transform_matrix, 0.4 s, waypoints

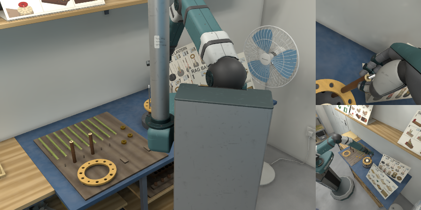R 634 355 1065, 0 0 -100, 86 50 0, 7, tips 15 36 124, 24 58 125, 6 57 125. Base. Camera -846 -12 1764, 85 21 -48, 23 -97 -2
matrix: -0.504 0.864 -0.001 0.634 0.864 0.504 0.001 0.355 0.002 0.000 -1.000 1.065; gripper: 0.007; thumb: 0.015 0.036 0.124; index: 0.024 0.058 0.125; middle: 0.006 0.057 0.125
base: 0.000 0.000 0.000

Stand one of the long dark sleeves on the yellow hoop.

matrix: -0.502 0.865 0.001 0.634 0.865 0.502 -0.001 0.355 -0.001 0.000 -1.000 1.065; gripper: 0.014; thumb: 0.016 0.031 0.124; index: 0.024 0.063 0.125; middle: 0.006 0.062 0.126
